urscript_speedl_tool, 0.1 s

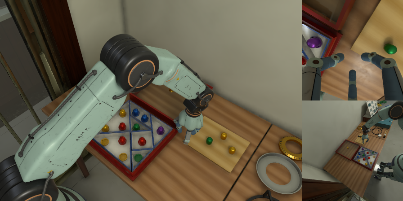R 135 846 565, -6 100 1, 77 6 -64, 44, tips 0 -30 147, 26 15 147, -26 15 147. Base. Camera 920, -1 75 66, 100 1 0

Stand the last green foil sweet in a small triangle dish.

speedl(in_tool([0.167, 0.201, -0.004, 0.09, -0.09, 0.00]), a=5)
rq_move(176)
set_thumb([0.000, 0.000, 0.000])
set_index([0.000, 0.000, 0.000])
set_middle([0.000, 0.000, 0.000])
set_base([0.000, 0.000, 0.00])
